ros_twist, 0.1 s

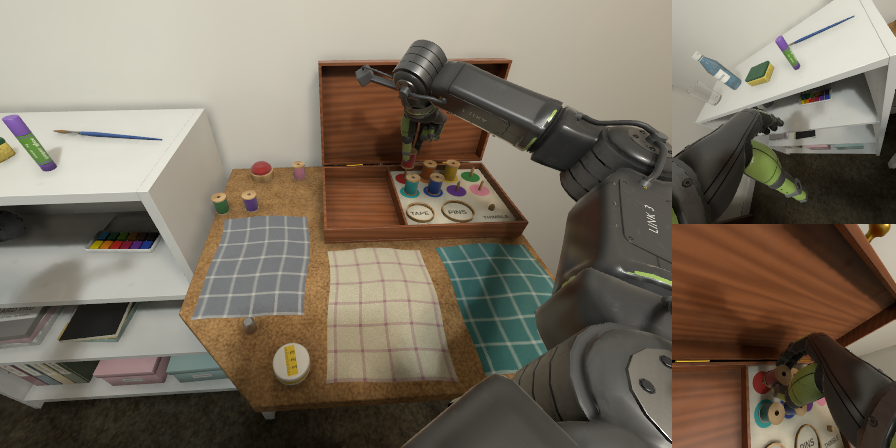R 508 -493 96, 0 0 -100, 48 -88 0, 23, tips 15 28 124, 24 65 125, 7 67 125, -10 43 56, -22 42 51. L 499 250 185, 0 0 -100, -100 0 0, 96, tips 15 12 123, 21 -106 124, 4 -106 125, -13 -107 122, -28 -104 102. Base. Head -31 43. Camera 92 -44 427, 62 -38 -68, -52 -85 0

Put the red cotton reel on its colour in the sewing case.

right_twist: {linear: {x: 0.005, y: 0.003, z: -0.021}, angular: {x: -0.02, y: -0.03, z: 0.00}}
right_gripper: {position: 0.008}
right_thumb: {thumb_x: 0.000, thumb_y: 0.000, thumb_z: 0.000}
right_index: {index_x: 0.000, index_y: 0.000, index_z: 0.000}
right_middle: {middle_x: 0.000, middle_y: 0.000, middle_z: 0.000}
right_ring: {ring_x: 0.000, ring_y: 0.000, ring_z: 0.000}
right_little: {little_x: 0.000, little_y: 0.000, little_z: 0.000}
left_twist: {linear: {x: 0.000, y: 0.000, z: 0.000}, angular: {x: 0.00, y: 0.00, z: 0.00}}
left_gripper: {position: 0.096}
left_thumb: {thumb_x: 0.000, thumb_y: 0.000, thumb_z: 0.000}
left_index: {index_x: 0.000, index_y: 0.000, index_z: 0.000}
left_middle: {middle_x: 0.000, middle_y: 0.000, middle_z: 0.000}
left_ring: {ring_x: 0.000, ring_y: 0.000, ring_z: 0.000}
left_little: {little_x: 0.000, little_y: 0.000, little_z: 0.000}
cmd_vel: {linear: {x: 0.000, y: 0.000}, angular: {z: 0.00}}
head: {pan: 0.00, tilt: 0.00}
